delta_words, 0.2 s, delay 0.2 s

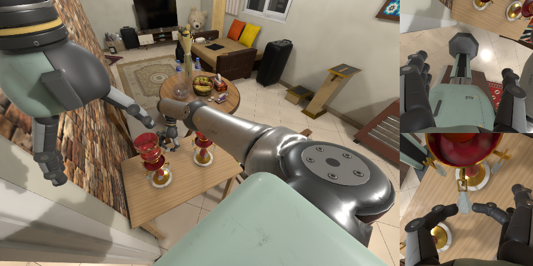R -180 694 497, -15 86 -49, -88 11 46, 21, tips 0 -22 129, 23 82 143, 0 17 131, -23 82 143. L -155 192 155, 0 100 0, 78 0 63, 126, tips 0 76 145, 23 -74 147, 0 -74 147, -23 -74 147. Base. Camera 863, 0 74 67, 100 0 0

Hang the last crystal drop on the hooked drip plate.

R left 2 down 17 near 2 tipaway 0 close 15t500504498i500501500m500496498r500500500 L right 0 tipaway 0 B500500500
